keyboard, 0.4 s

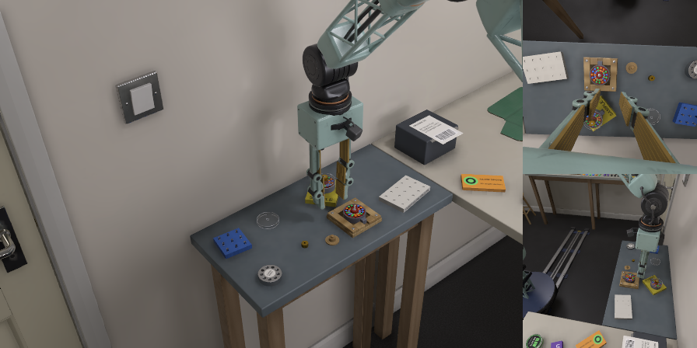R 99 925 1146, 0 100 0, -87 0 -50, 51. Camera 990, -4 60 80, 100 7 0

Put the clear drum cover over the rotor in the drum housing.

> a90 s10 q15 z14
